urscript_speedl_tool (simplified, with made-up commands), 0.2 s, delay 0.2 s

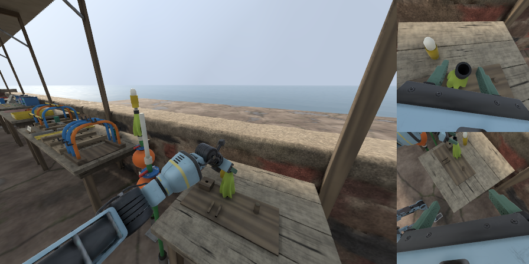R 428 91 154, -27 81 52, 80 -11 58, 110. L 157 401 569, 60 66 46, 61 0 -80, 62. Base. Head 24 20. Camera 583, 0 34 94, 100 0 0

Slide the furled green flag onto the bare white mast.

right: speedl(in_tool([0.000, 0.000, 0.000, 0.00, 0.00, 0.00]), a=5)
right: rq_move(0)
left: speedl(in_tool([0.000, 0.000, 0.002, 0.00, 0.00, 0.00]), a=5)
left: rq_move(253)
set_base([0.000, 0.000, 0.00])
set_head([0.00, 0.00])
